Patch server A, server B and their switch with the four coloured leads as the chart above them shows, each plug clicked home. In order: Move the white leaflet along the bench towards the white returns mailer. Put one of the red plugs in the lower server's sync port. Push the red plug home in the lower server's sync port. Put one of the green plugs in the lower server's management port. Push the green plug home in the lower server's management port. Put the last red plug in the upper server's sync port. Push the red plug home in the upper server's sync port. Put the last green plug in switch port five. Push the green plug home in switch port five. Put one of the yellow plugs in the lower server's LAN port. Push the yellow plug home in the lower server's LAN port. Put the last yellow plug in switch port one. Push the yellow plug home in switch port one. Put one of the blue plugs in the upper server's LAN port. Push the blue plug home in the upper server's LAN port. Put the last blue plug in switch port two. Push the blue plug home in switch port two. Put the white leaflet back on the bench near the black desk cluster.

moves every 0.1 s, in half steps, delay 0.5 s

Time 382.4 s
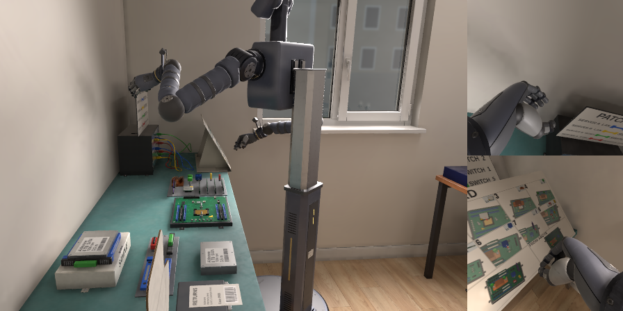C515 R505627771440567456440500580000t515540623i517551624m506544568r490541561l479540555e608578723 L395535663464557574590500543039t515480624i520426625m504426625r488425622l472424609e448545567

R499506499t500499501m500500504
R494512497m500500502l500500501
R489520497t500501500m500500502
R485528498i500499500
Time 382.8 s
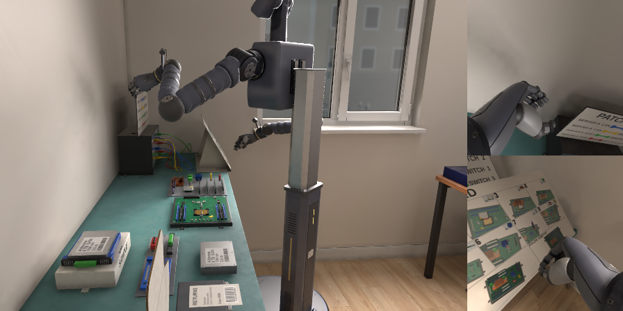C515 R505628771440567456440500580000t515540623i517552625m506544566r490541560l479541554e608578723 L395535663464557574590500543039t515480624i520426625m504426625r488425622l472424609e448545567

R479532498
R475532496
R466524496
R461516493
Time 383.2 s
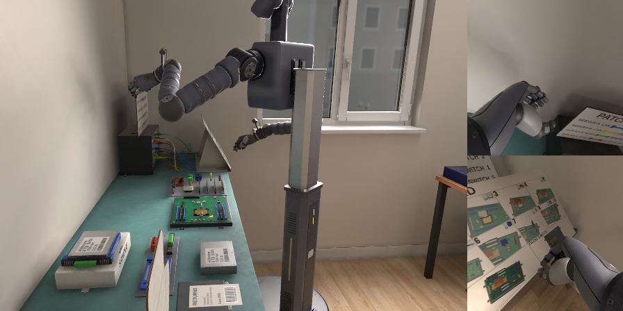C515 R504630771440567456440500580000t515537625i516556625m506544573r490540566l478539559e606579722 L395535663464557574590500543039t515480624i520426625m504426625r488425622l472424609e448545567

R456508494
R455502495
R455500495
R456500494
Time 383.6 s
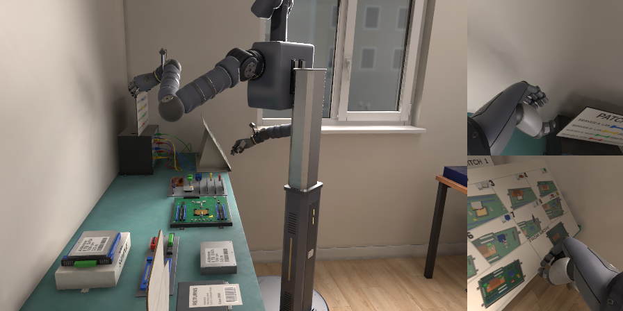C515 R500636770440567456440500580000t515538624i516555625m506544574r490540566l478539560e600581722 L395535663464557574590500543039t515480624i520426625m504426625r488425622l472424609e448545567

R455500492i500502501
R454500494i499503501
R454500494
R455500495
